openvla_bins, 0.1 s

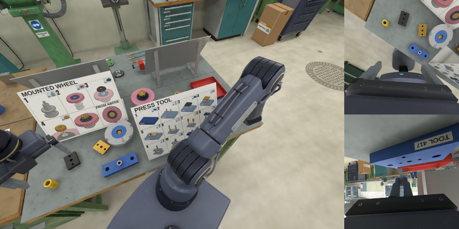R 368 -100 879, -6 -50 86, -100 5 -4, 9. L -361 150 408, 0 58 82, 62 -64 45, 110. Base. Head -52 55. Camera 740, 0 -58 -82

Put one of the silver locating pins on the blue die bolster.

128 129 128 128 127 126 0 128 128 128 128 128 128 255 128 128 128 128 128
